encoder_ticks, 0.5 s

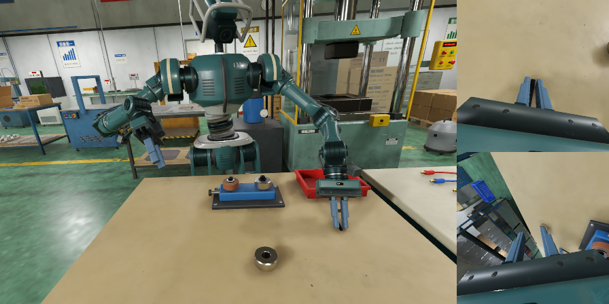R joints 24 57 -23 125 -131 63 -41, 500 -237 209, 71 30 -64, -70 18 -69, 32. L joints 42 37 -52 77 -135 50 15, 619 244 16, 57 -17 -81, -28 -96 1, 12. Torso joints 476. Base. Camera 1091 -115 434, -93 11 -34, 14 99 -5
2318,2701,1782,3470,555,2762,1580,32,2523,2473,1462,2922,513,2618,2221,12,476,0,0,2048

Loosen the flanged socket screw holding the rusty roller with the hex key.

2334,2695,1768,3471,571,2763,1550,32,2527,2478,1465,2934,516,2629,2225,0,476,0,0,2048
